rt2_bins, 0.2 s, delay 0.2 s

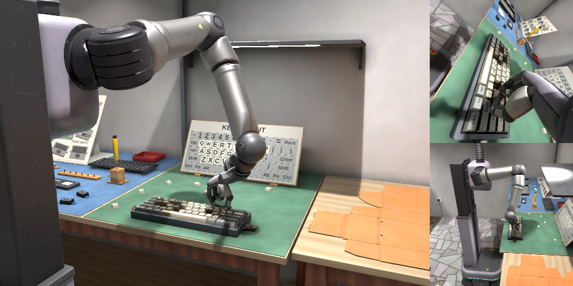R 328 -237 42, 0 -1 -100, 42 91 0, 6, tips 15 25 91, 15 50 92, 6 37 56, -8 35 50. Base. Camera -497 -587 421, 89 39 -22, 40 -92 -1

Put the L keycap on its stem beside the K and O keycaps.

0 129 132 125 129 128 142 255 128 128 128 128 128 128 128 128 128 128 128 128 128 128 128
